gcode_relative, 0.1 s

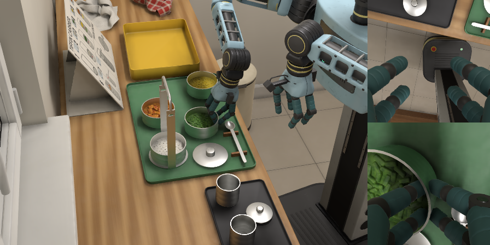R 404 -173 46, 24 -4 -97, -95 18 -24, 0, tips 18 -7 131, 19 7 130, -19 7 131, -19 -8 131. L 375 166 304, 0 0 -100, 0 -100 0, 43, tips 19 30 131, 19 -30 131, -19 -30 131, -19 30 131. Base. Camera 1036 994 1151, -31 -70 -65, -91 40 0

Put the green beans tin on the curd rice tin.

T1 G91 G1 X0.0 Y-0.1 Z2.8
T1 M100 (middle) 0.0 0.6 1.1
T2 G91 G1 X0.0 Y0.0 Z0.0 A0.0 B0.0 C0.0 S43.6
